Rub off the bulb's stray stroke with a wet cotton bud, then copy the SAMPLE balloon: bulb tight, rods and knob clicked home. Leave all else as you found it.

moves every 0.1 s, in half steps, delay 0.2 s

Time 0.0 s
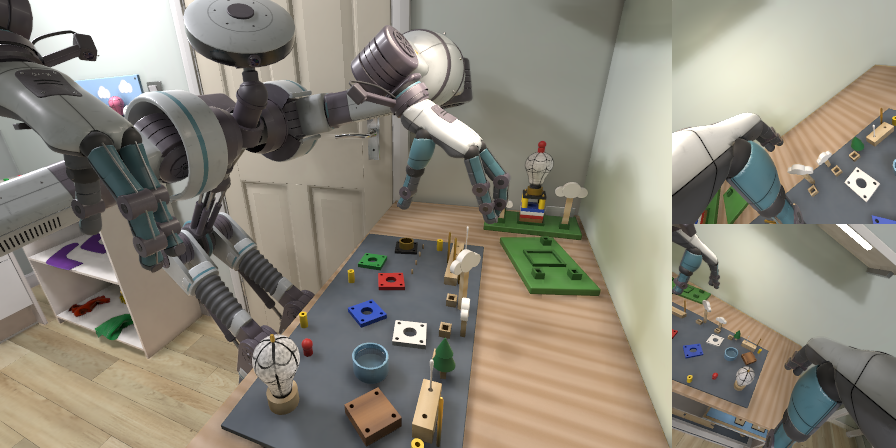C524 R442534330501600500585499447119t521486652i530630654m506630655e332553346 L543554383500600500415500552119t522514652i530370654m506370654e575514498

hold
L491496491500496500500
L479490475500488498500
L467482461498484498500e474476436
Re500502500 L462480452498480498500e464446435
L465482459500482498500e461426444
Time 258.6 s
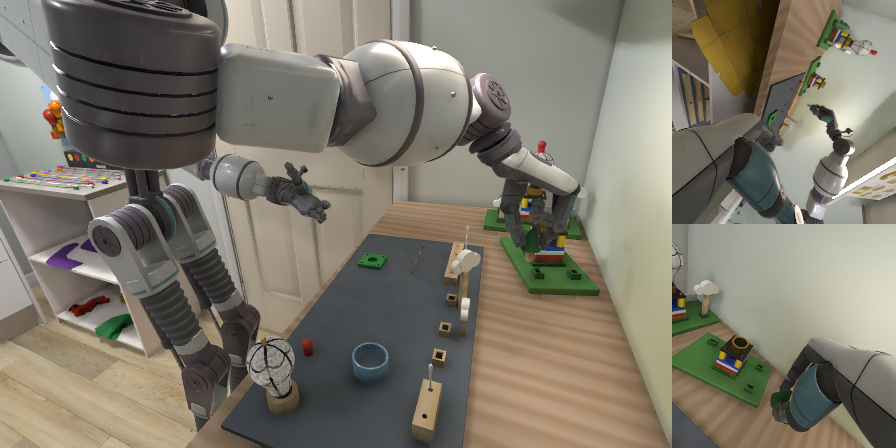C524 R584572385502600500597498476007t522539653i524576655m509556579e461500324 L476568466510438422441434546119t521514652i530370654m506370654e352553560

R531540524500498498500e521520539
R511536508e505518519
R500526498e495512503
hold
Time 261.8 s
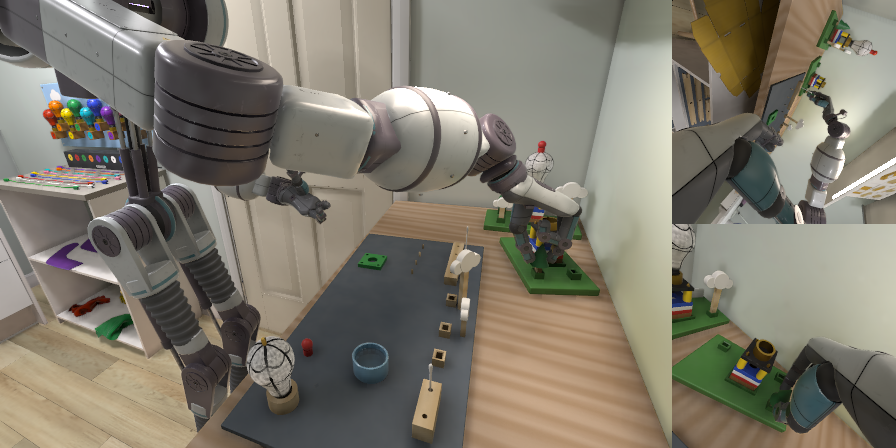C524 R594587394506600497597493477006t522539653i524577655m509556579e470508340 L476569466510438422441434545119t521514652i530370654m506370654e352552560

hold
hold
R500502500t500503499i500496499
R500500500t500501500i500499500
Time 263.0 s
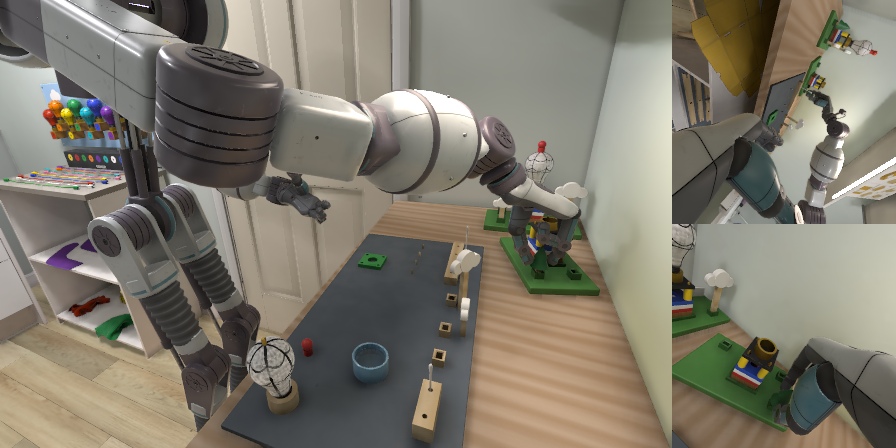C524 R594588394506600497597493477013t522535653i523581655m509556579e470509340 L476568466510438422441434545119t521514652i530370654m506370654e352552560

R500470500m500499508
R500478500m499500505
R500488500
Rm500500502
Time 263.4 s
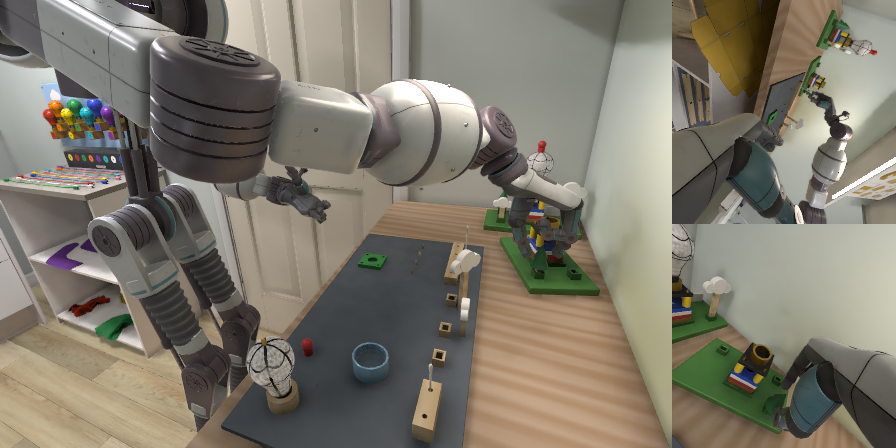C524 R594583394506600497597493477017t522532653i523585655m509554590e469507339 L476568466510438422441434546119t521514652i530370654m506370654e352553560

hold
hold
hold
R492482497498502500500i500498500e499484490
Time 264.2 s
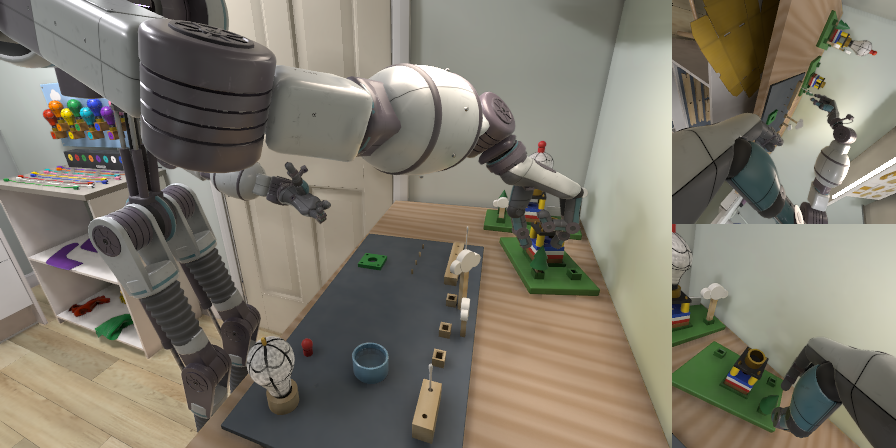C524 R591577392506600496597493476015t522533653i523583655m509554592e469504336 L476568466510438422441434546119t521514652i530370654m506370654e352553560

R421458441495508505500t500503500i500498500e453472433
R419460441493508507500t500501500i500499500e452468435
R419464441493510507500t500501500i500499500e450470441
R417476440493510507500i500501500e445478444
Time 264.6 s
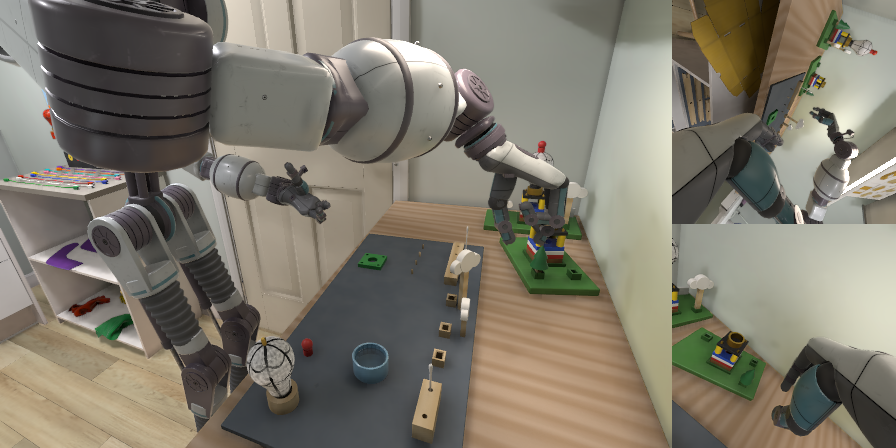C524 R576569381503600492596495471012t522535653i523581655m509554592e460500323 L476568466510438422441434545119t521514652i530370654m506370654e352552560

R416486438493510507500e443482448
R414510438493508509500e442492454
R421526441493508507500e445498460
R438542451495508505500
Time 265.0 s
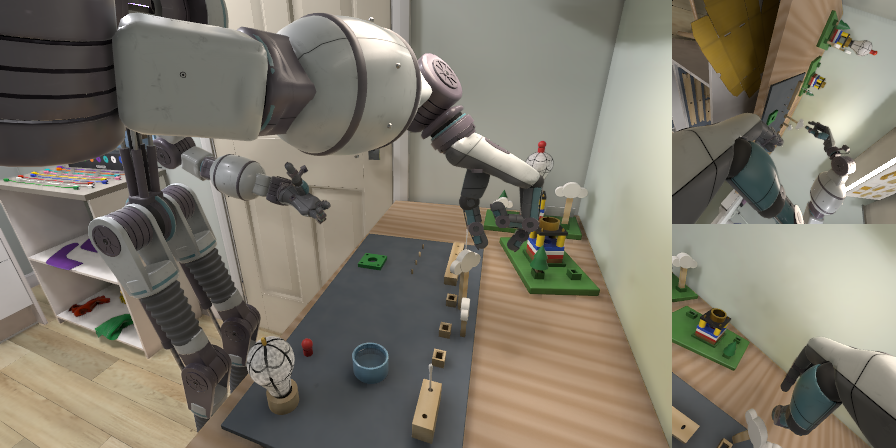C524 R558565368498599487593497465013t522534653i523582655m509554592e448495311 L476569466510438422441433545119t521514652i530370654m506370654e352552560

R454554466495506505500
R476550483
R493538495
R500522500
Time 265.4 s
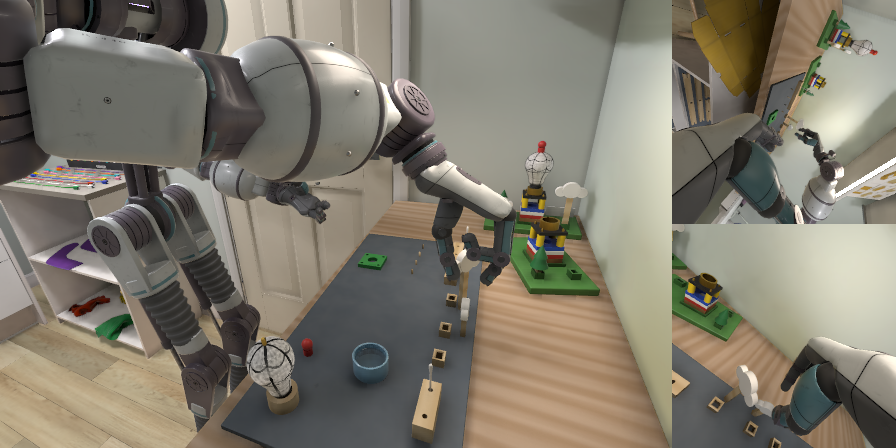C524 R546573359495599484592499461013t522534653i523582655m509554592e438496305 L476569466510438422441433545119t521514652i530370654m506370654e352552560

hold
R500500500
hold
L500500500
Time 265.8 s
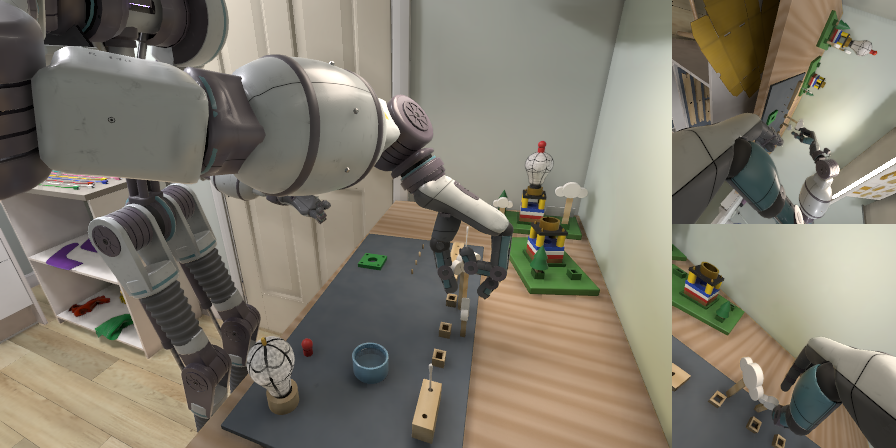C524 R546577359494598483592499460013t522534653i523582655m509554592e438499305 L476568466510438422441434545119t521514652i530370654m506370654e352552560

hold
hold
R500514500
R500528498
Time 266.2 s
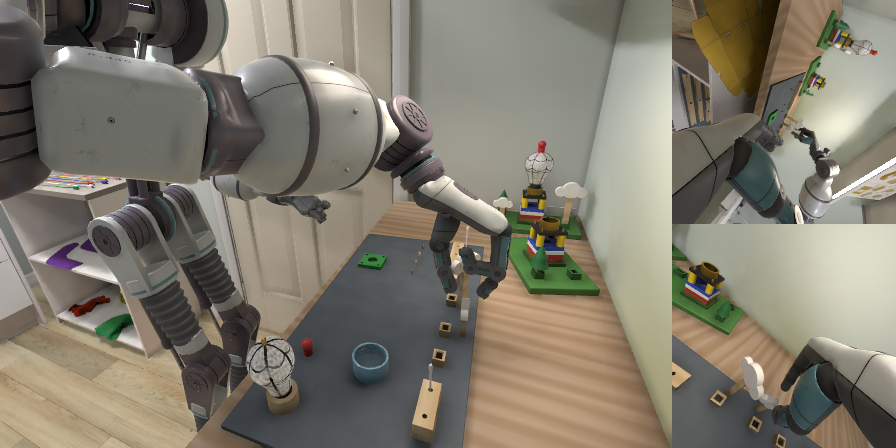C524 R545577359494598483592499460013t522534653i523582655m509554592e438499305 L476568466510438422441434545119t521514652i530370654m506370654e352552560

R500534500e503510505
R500530498e503506505
R500524500
R498520500
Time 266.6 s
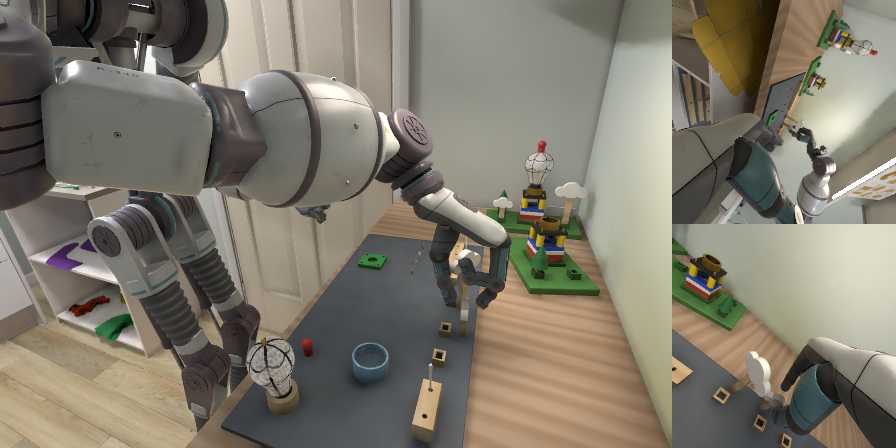C524 R546582359494598483592499460013t522534653i523582655m509554592e438500306 L476569466510438422441433545119t521514652i530370654m506370654e352552560

R500512502
hold
hold
hold
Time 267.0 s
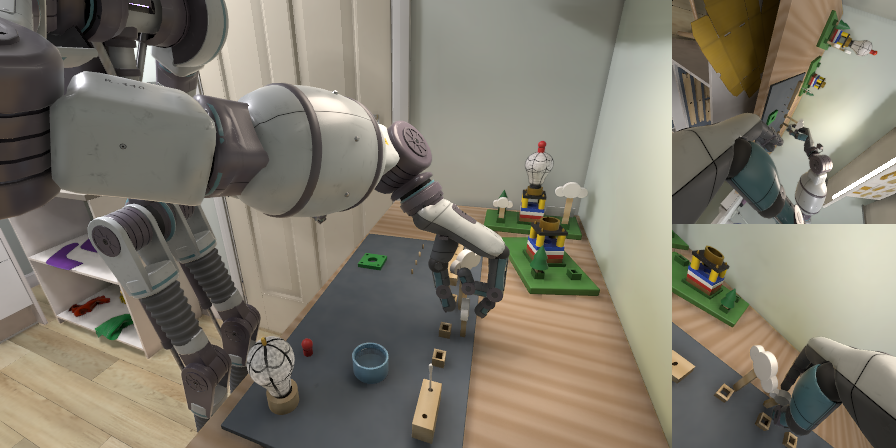C524 R545586359494598483592499460013t522534653i523582655m509554592e438502307 L476568466510438422441434545119t521514652i530370654m506370654e352552560

Rt500501500i500499500
Rt499505500i500496500
hold
Rt499504500i500496500
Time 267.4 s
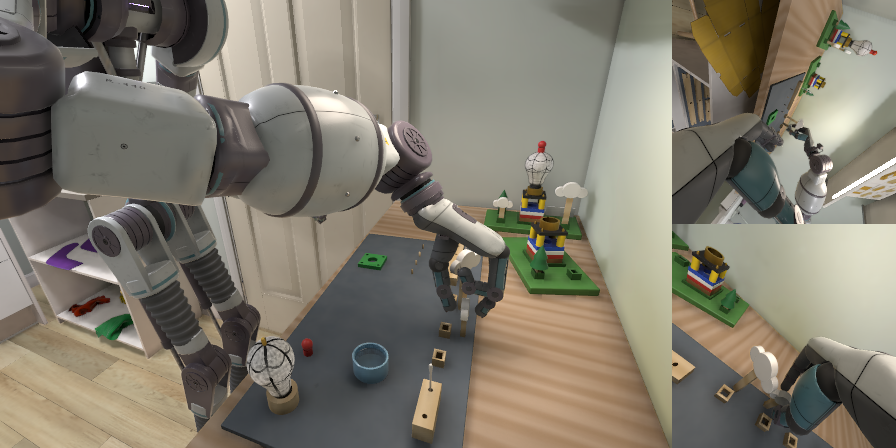C524 R546586359494598483592499460012t522535653i523581655m509554592e438502307 L476568466510438422441434545119t521514652i530370654m506370654e352552560

Rt500504500i500496500
Rt500504500i500496500
Rt500504500i500496500
Rt500504500i500496500
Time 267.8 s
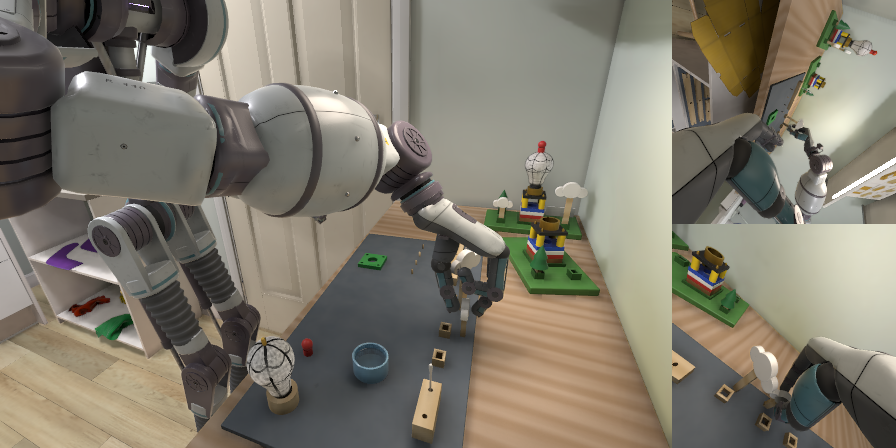C524 R546586359494598483592499460004t521541653i524576655m509554592e438502307 L476568466510438422441434545119t521514652i530370654m506370654e352552560

Rt500504500i500496500
Rt500501499i500499499
Rt501504498i501496498m500500498
Rt501506498i501494498m500499496
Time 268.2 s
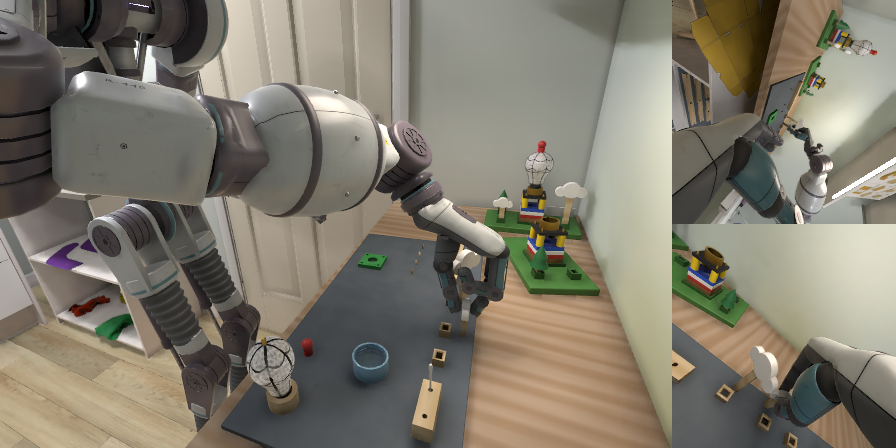C524 R546586359494598483592499460000t521544654i524573655m509554592e438502307 L476568466510438422441434545119t521514652i530370654m506370654e352552560

hold
Rm500500496
Rm500500496
Rt501506498i501494498m500500496
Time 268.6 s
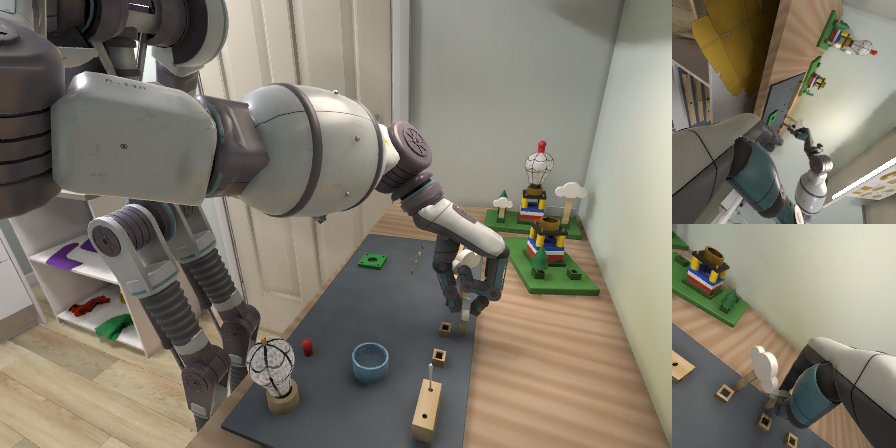C524 R546586359494598483592499460000t521544653i524572655m509553589e438502307 L476568466510438422441434545119t521514652i530370654m506370654e352552560

Rm500500496
R500496500
R500474500m500500496
R504448501
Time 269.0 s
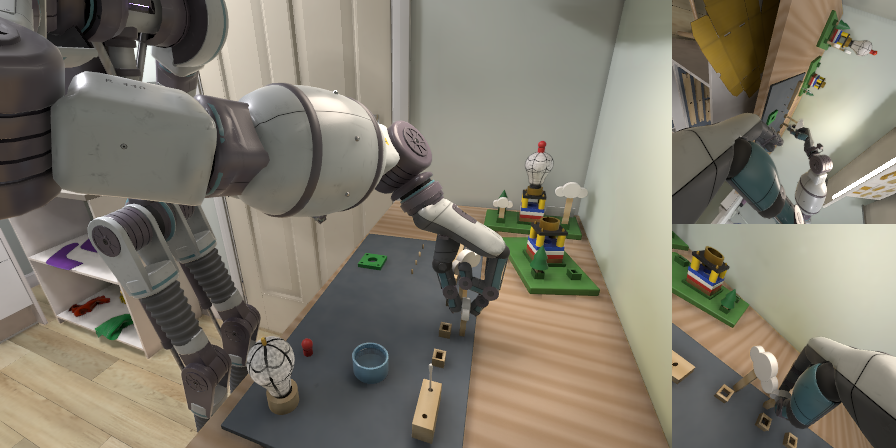C524 R546586359494598483592499460000t521544653i524572654m509554584e438502307 L476568466510438422441434545119t521514652i530370654m506370654e352552560

R521426509500498500500
R537424521500496500500m500501498e533466509
R566444537500494500500
R587470546500490498500
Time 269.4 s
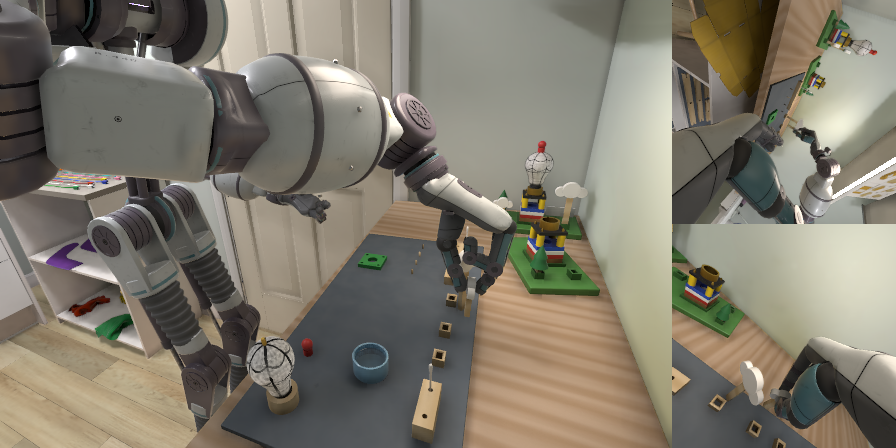C524 R548575360495598484592499461000t521544653i524572654m509554580e439499306 L476568466510438422441434545119t521514652i530370654m506370654e352553560

R596494553500490498500m500501499
R600498552499490496500e573504560
R600500554499488496500e574500567
R600500554499488496500e569500570
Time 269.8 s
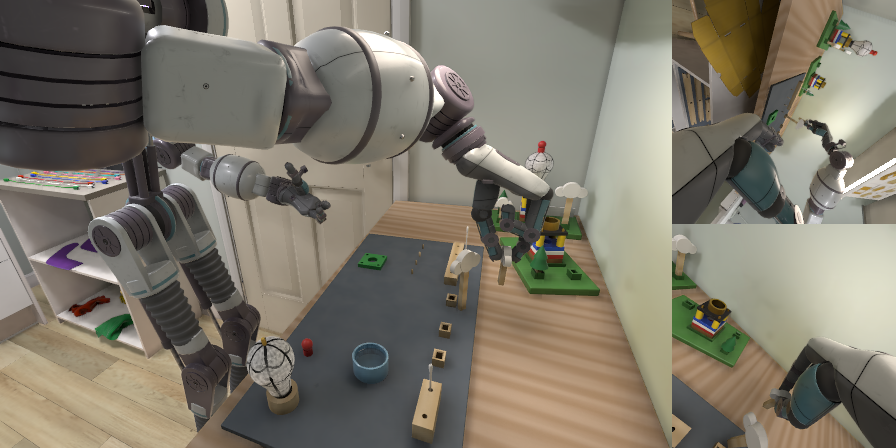C524 R566569370496599483594498467000t521544653i524572654m509555579e451497314 L476569466510438422441433545119t521514652i530370654m506370654e352552560

R600502554499488496500e567504574
R602504554499488494500e564504577
R602506554499488494500e562504581
R598506552499490494500e557502586
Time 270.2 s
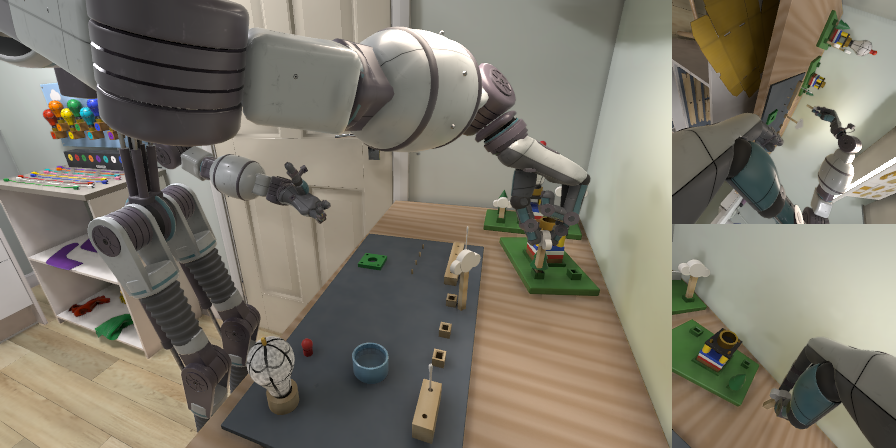C524 R587569380499598482597496475000t521544653i524572654m509555578e466496329 L476568466510438422441434546119t521514652i530370654m506370654e352553560

R581520543499492496500e546508581
R562534535501492496500e533516567
R534542519e516520543
R513540506
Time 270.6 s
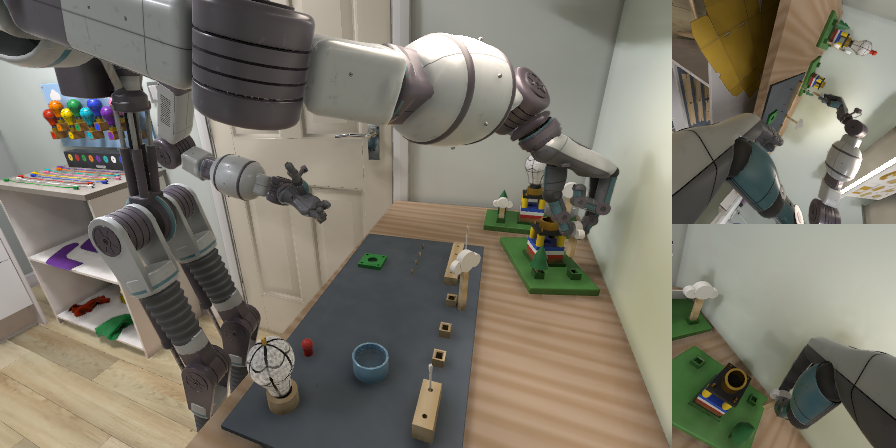C524 R605571390502598482598494482000t521544653i524572654m509555578e479497346 L476568466510438422441434546119t521514652i530370654m506370654e352553560

R502522498
R498510498
hold
R500500500498500498500
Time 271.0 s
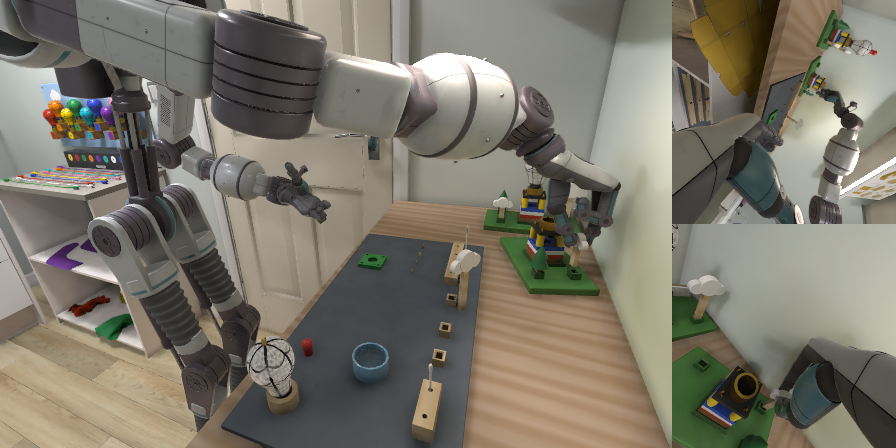C524 R608578392503598482598494483000t521544653i524572654m509555578e481500353 L476568466510438422441434545119t521514652i530370654m506370654e352552560

hold
R500502500500500500500
hold
hold
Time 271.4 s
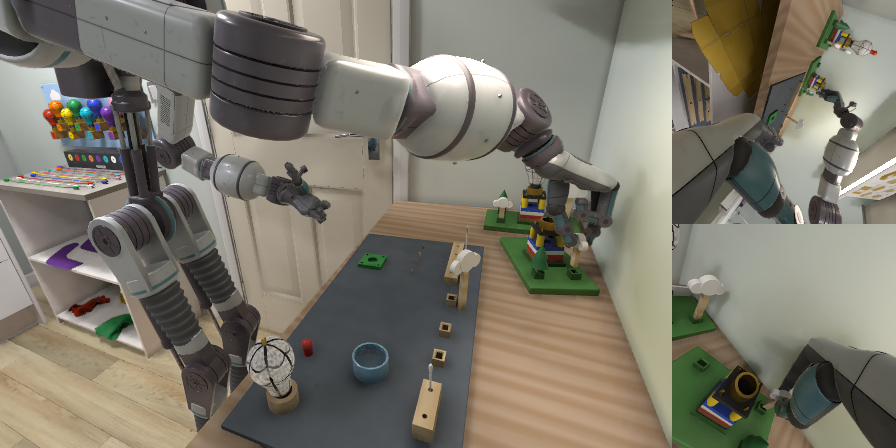C524 R608578392504598481598493483000t521544653i524572654m509555578e481501353 L476569466510438422441434545119t521514652i530370654m506370654e352552560

hold
R498506500499502496500
R498510500495504493500
R498514500495504493500
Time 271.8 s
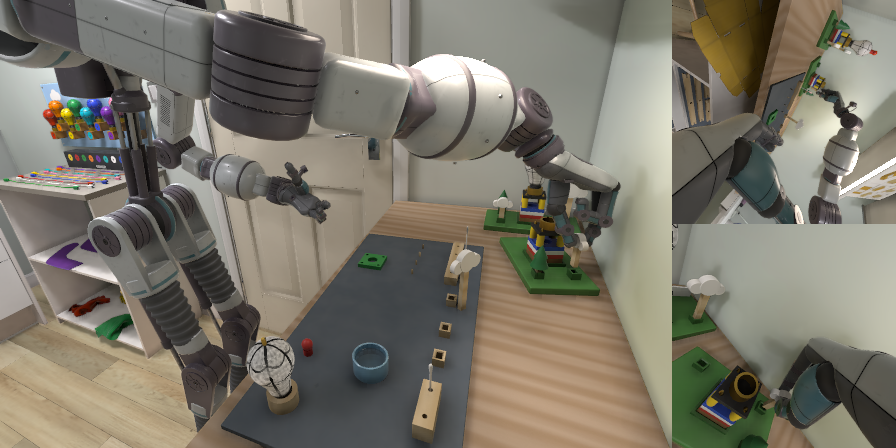C524 R609578392504598482598493483000t521544653i524572654m509555578e481501353 L476568466510438422441434545119t521514652i530370654m506370654e352552560

R500510502497504495500
R500512500
R500512500500500498500
R500512500
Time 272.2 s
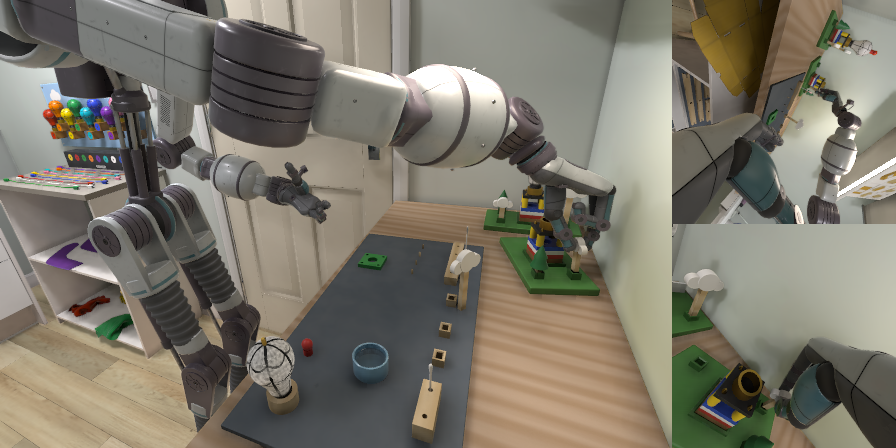C524 R608580392508597479597488480000t521544653i524572654m509555578e480502353 L476568466510438422441434545119t521514652i530370654m506370654e352552560

R500512500
R500512500
R500512500
hold
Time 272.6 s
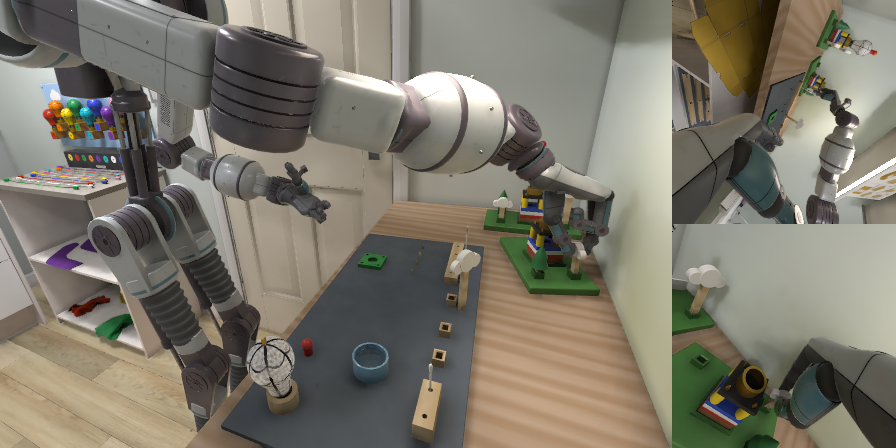C524 R608583392508597479597487481000t521544653i524572654m509555578e480504354 L476568466510438422441434545119t521514652i530370654m506370654e352552560

hold
hold
Rt501503499i500497499
R500500500t499500500i500499500
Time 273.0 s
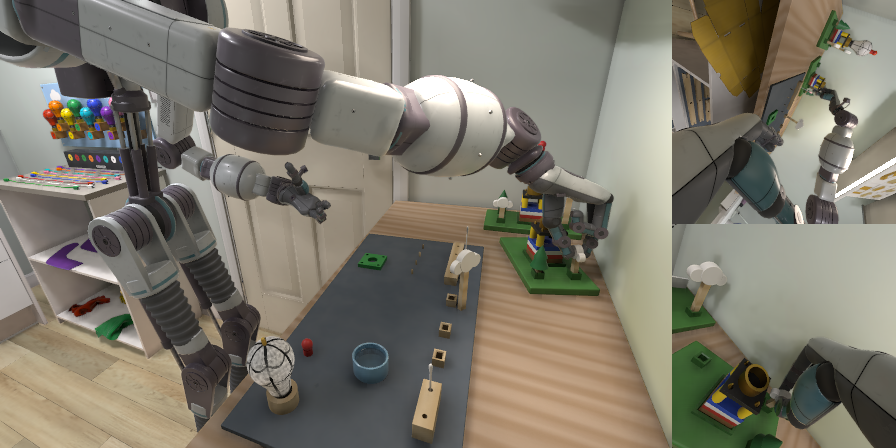C524 R609584392508597479597487481000t521544653i524572654m509555578e480505354 L476568466510438422441434545119t521514652i530370654m506370654e352552560

Rt500499500i500501500
hold
Rt500499500i500501500
Rt500499500i500501500
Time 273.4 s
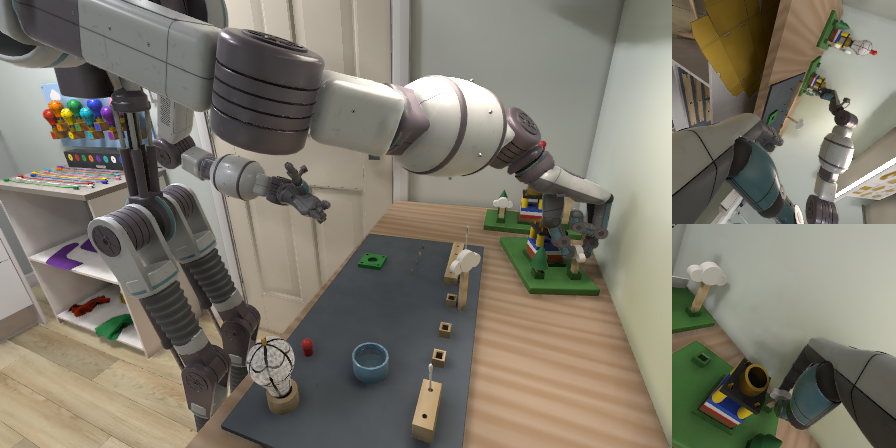C524 R608584392508597479597487481001t521543653i524574655m509555578e480505354 L476568466510438422441434545119t521514652i530370654m506370654e352552560

Rt500496500i499504500
Rt500497500
Rt501497500m500500502
Rt500498500i500501500m500499509
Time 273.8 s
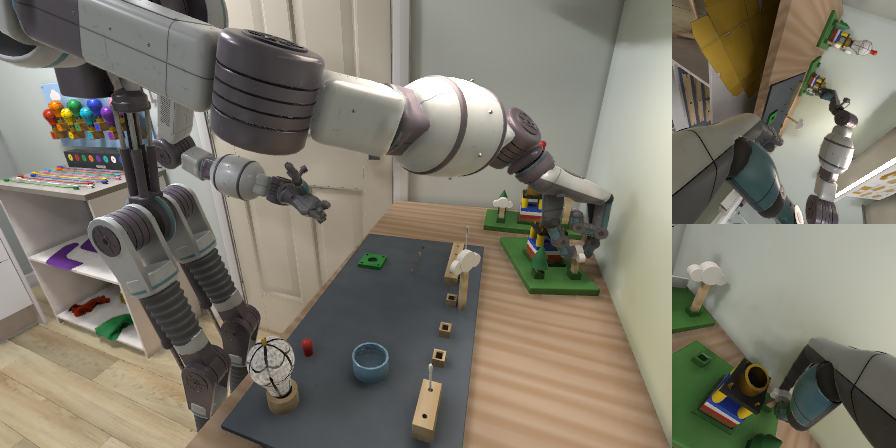C524 R609584392508597479597487481004t521541653i524576655m509555578e480505354 L476568466510438422441434545119t521514652i530370654m506370654e352552560

Ri500501500m500500507
Rm500500504
Rt500499500m500498505
Rm500498505
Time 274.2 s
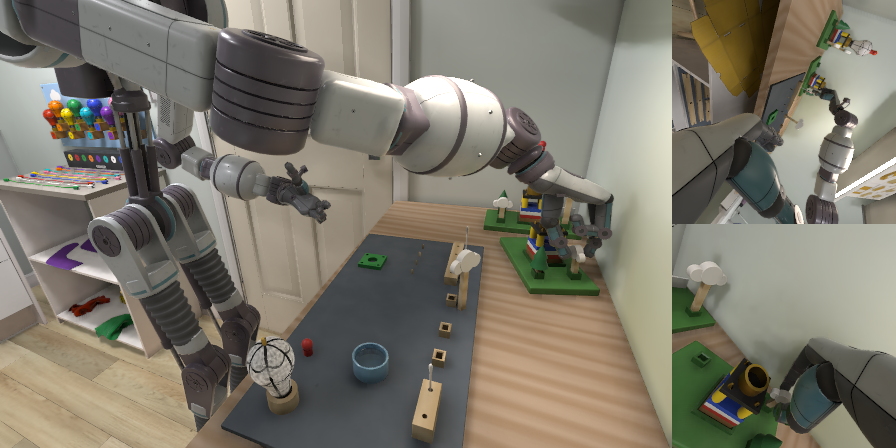C524 R609584392508597479597487481007t521538653i523578655m509555586e480505354 L476568466510438422441434545119t521514652i530370654m506370654e352552560

hold
Rm500501503
hold
hold
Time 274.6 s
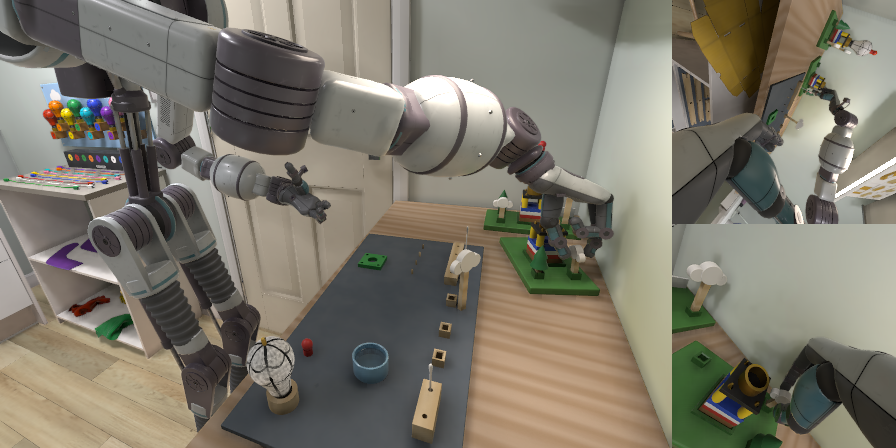C524 R609584392508597479597487481007t521538653i523579655m509553590e480505354 L476568466510438422441434545119t521514652i530370654m506370654e352552560

R500492500t500499501m499501501
R500478500
R500468500
R500472500e503480492
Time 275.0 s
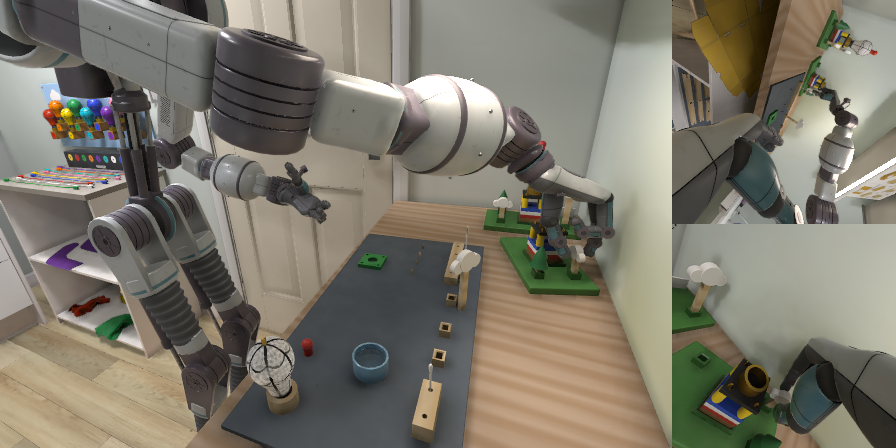C524 R609583392508597479597487481009t521537653i523579655m509554592e480505354 L476569466510438422441433545119t521514652i530370654m506370654e352552560

R500482500e505484495
hold
hold
hold
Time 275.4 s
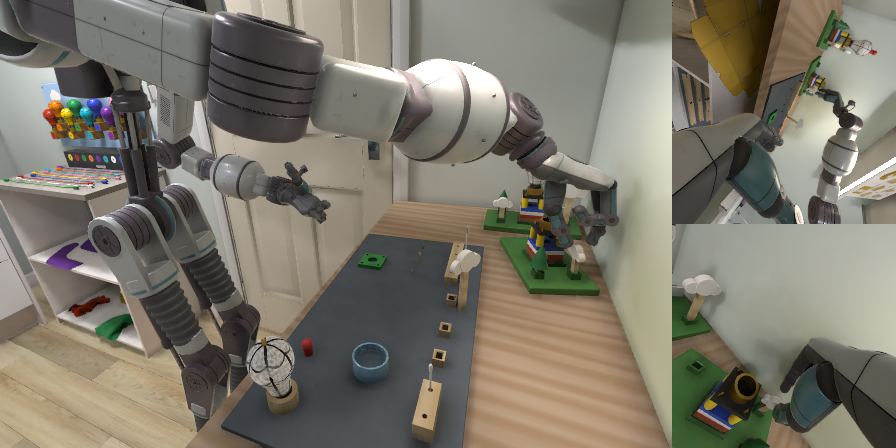C524 R609577392509597479597487481009t521537654i523579655m508554593e480501352 L476568466510438422441434546119t521514652i530370654m506370654e352552560

hold
hold
R484486496502506500500t500499500i499502500
R465472489504514501500t500498500
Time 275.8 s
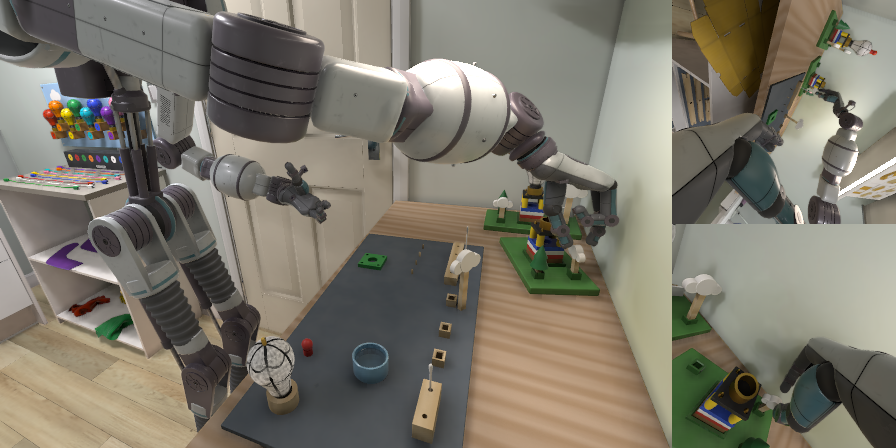C524 R609578392508597479597487481009t521537654i523579655m508554593e480501352 L476568466510438422441434545119t521514652i530370654m506370654e352552560

R442464478506524501500i500502500
R421470473510532501500
R409472471510538499500i500501500e462502438
R407472471510538501500e461500442
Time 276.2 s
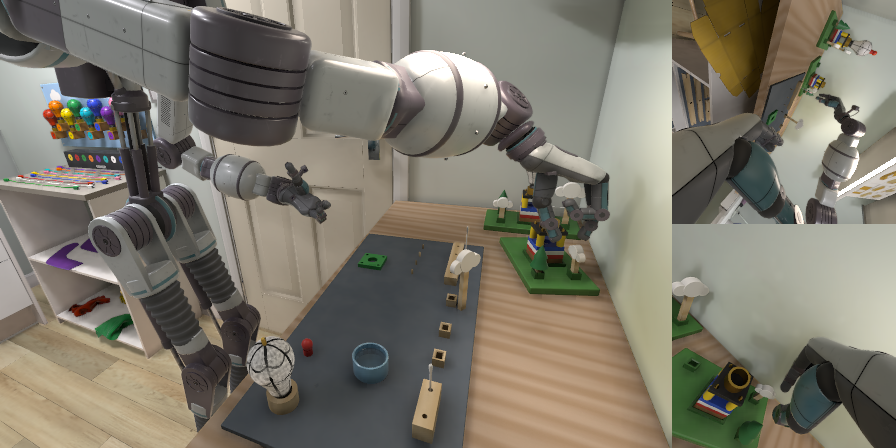C524 R600572389506598482594488469012t521535654i523581655m508555593e477501346 L476568466510438422441434546119t521514652i530370654m506370654e352552560

R407470471510538501500e461500448
R407472469510540501500e458502452
R405474469510540501500e460506454
R405474471512538504500e460508456
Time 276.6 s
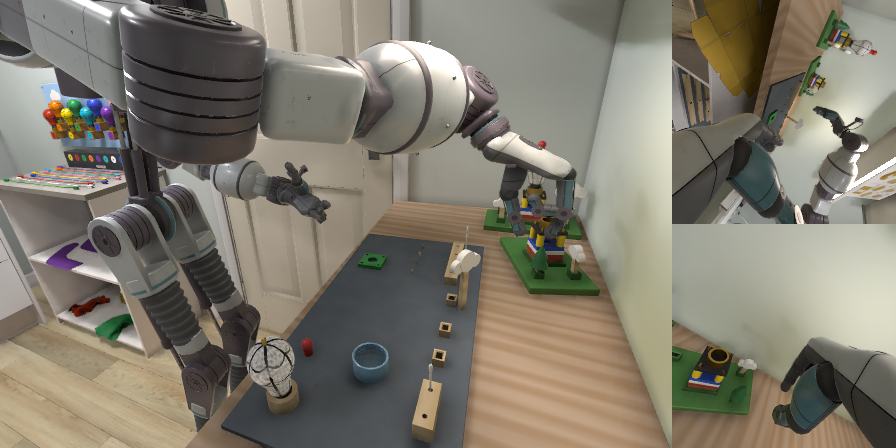C524 R580567384504599488582490444012t521535654i523581655m508555593e468501333 L476568466510438422441434545119t521514652i530370654m506370654e352552560

R405474471512538504500e459506460
R409472471510538501500e460504464
R423490475508532503500
R440508482506526503500
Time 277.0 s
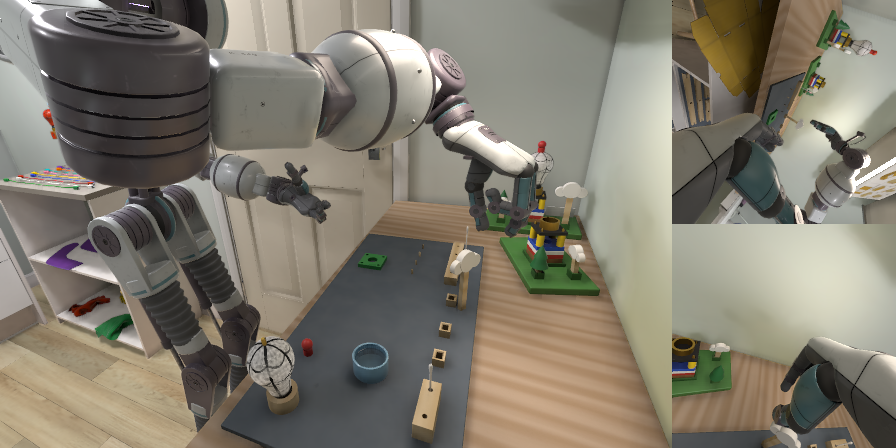C524 R561561378502600496564496423012t521535654i523581655m508555593e459503323 L476568466510438422441434545119t521514652i530370654m506370654e352552560

R467522489504516503500
R486530496
R498522500
hold
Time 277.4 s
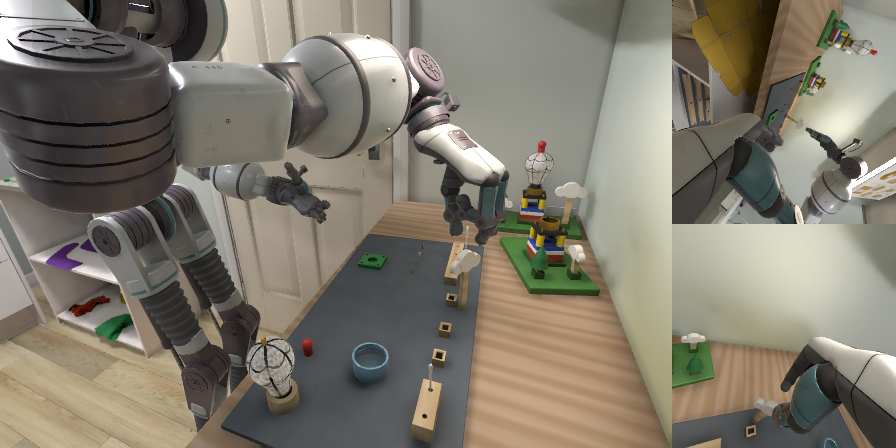C524 R550563375501600500551499414012t521535654i523581655m508555593e452506319 L476568466510438422441434545119t521514652i530370654m506370654e352552560

R502500500
hold
hold
hold
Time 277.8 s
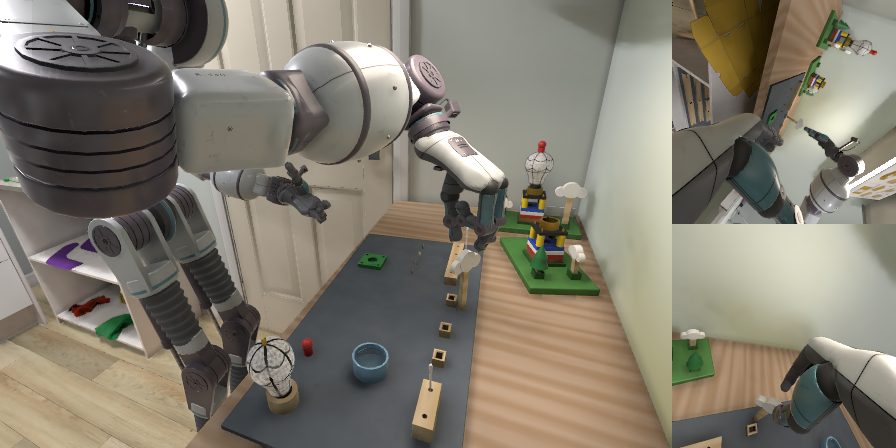C524 R550565375501600500551500414012t521535654i523581655m508555593e452507319 L476568466510438422441434545119t521514652i530370654m506370654e352552560

R500514500
R500530502
R498540502e499512506
R500536500
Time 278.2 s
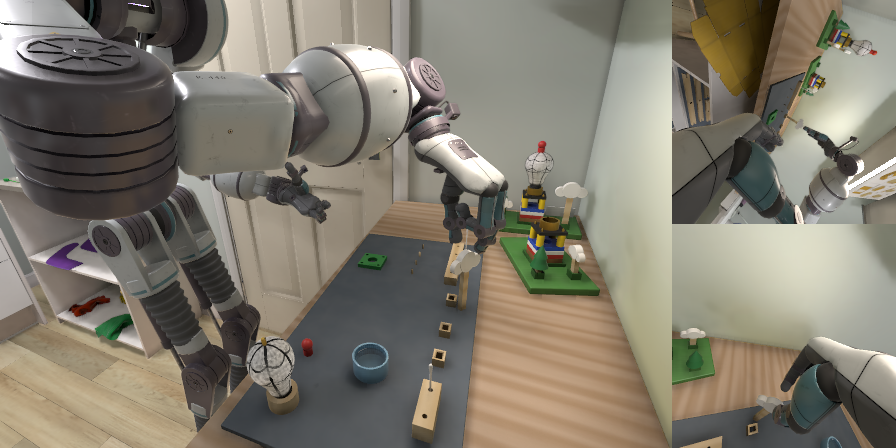C524 R550567375501600500551500414012t521535654i523581655m508555593e452507319 L476568466510438422441434545119t521514652i530370654m506370654e352552560

R500528500500500500500
R500524500
R500514500
hold
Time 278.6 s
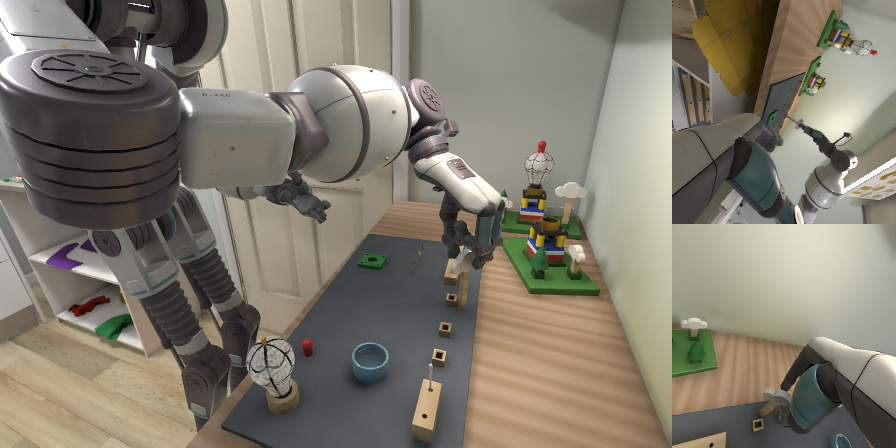C524 R550574375500600500551500414012t521535654i523581655m508555593e451510321 L476568466510438422441434545119t521514652i530370654m506370654e352552560

hold
hold
Rt500505500i500497500
Rt500506500i500496500
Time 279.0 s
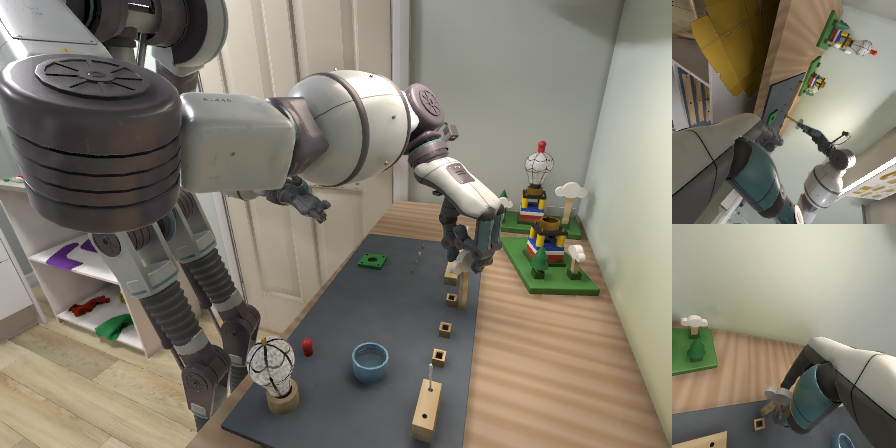C524 R550575375500600500551500414012t521535654i523581655m508555593e451511321 L476568466510438422441434545119t521514652i530370654m506370654e352552560

Rt500506500i500495500
Rt500506500i500495500
Rt500505500i500495500
Rt500505500i500495500
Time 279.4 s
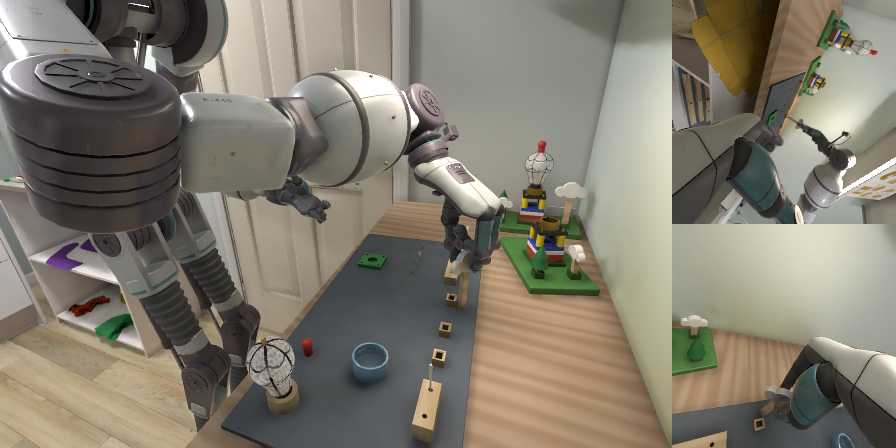C524 R550575375500600500551500414004t521541654i523577655m508555593e451511321 L476568466510438422441434545119t521514652i530370654m506370654e352552560

Ri500497500
Rt501504499i501497499m500500499
Rt501507497i501493497m501500496
Rt501507497
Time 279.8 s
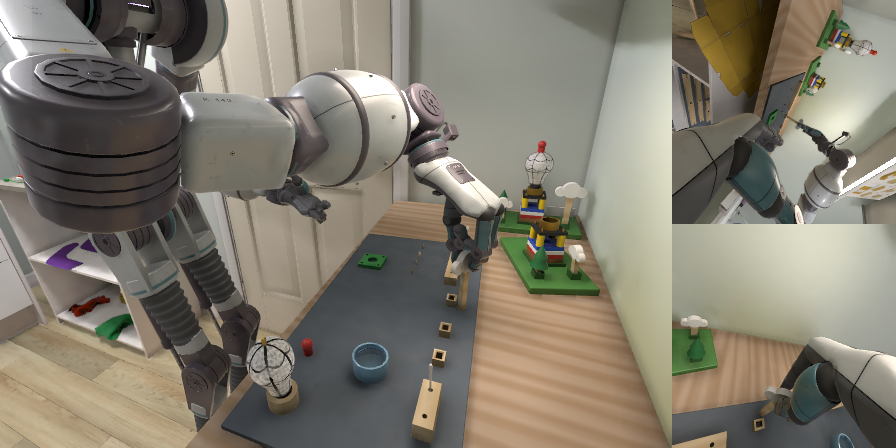C524 R550575375500600500551500414000t521544654i524574656m508555593e451511321 L476568466510438422441434545119t521514652i530370654m506370654e352552560

Rt501508498i501492498m500500496
Rt501508498m500500496
Rm500500496
Rm500500496
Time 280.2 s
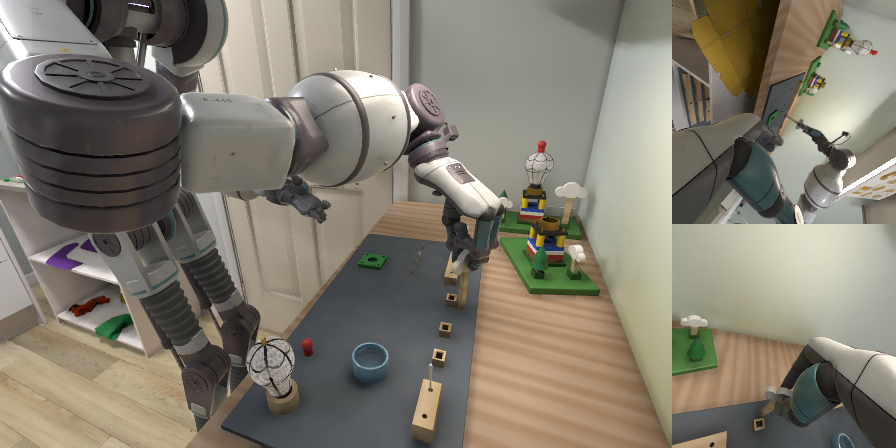C524 R550575375500600500551500414000t521545653i524573655m509555588e451511321 L476568466510438422441434545119t521514652i530370654m506370654e352552560

hold
R500486500m500500496
R500464500
R513446510500494500500m500500496
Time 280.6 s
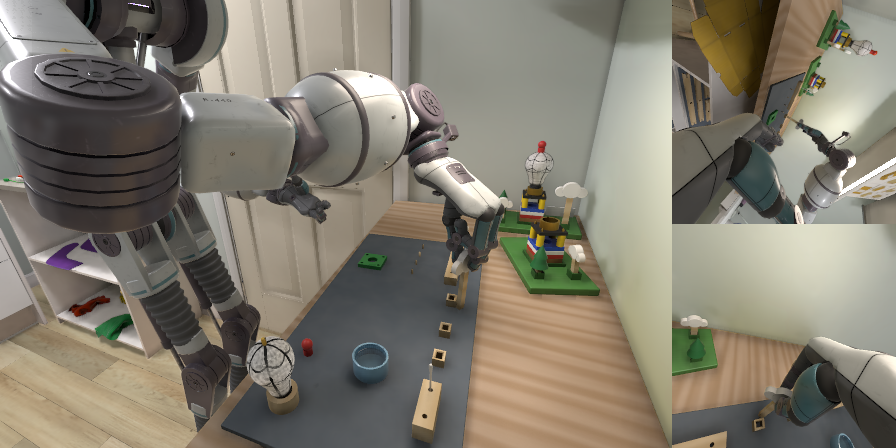C524 R550575375500600500551500414000t521545653i524573655m509555584e451511321 L476568466510438422441434545119t521514652i530370654m506370654e352552560

R533444527500486500500e531470510
R554450546500478502500e545468524
R573456558500474500500e554472536
R580462563500470500500e555476544
